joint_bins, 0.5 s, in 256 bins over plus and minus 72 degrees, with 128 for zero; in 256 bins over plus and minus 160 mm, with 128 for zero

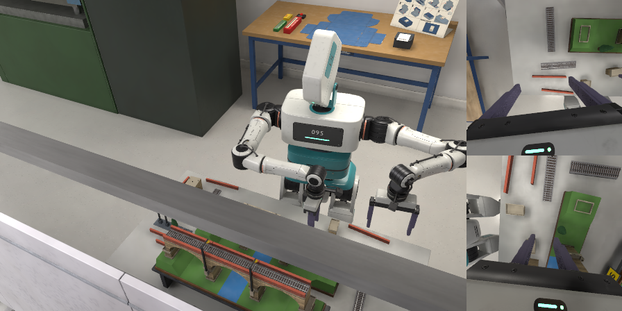R joints 92 5 -87 89 -89 93 0, 416 46 152, 1 0 -100, 99 -11 1, 49. L joints 107 64 -93 108 101 -99 44, 420 320 222, 0 0 -100, 0 -100 0, 128. Torso joints 359. Base. Camera 1511 195 1444, -70 -30 -64, -33 94 -8

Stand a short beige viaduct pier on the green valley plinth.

118 150 119 162 117 119 128 98 128 128 128 128 128 128 128 255 128 128 128 128
